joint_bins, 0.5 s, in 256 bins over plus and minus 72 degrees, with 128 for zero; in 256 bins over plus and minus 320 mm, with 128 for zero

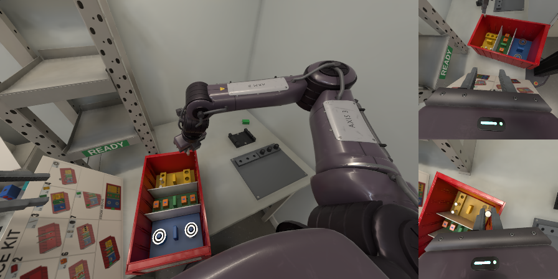R joints 107 39 -105 111 -69 -8 -34, 524 -111 198, 37 10 -92, 26 -97 0, 13. L joints 98 88 -72 119 -77 35 -136, 423 259 335, 22 -60 -77, -97 -7 -23, 50. Torso joints 788. Base. Head -24 45. Camera 129 -32 645, 64 -29 -71, -41 -91 0

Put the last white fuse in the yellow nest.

117 89 128 100 131 123 140 0 128 128 128 128 128 128 129 115 127 128 128 128 128 128
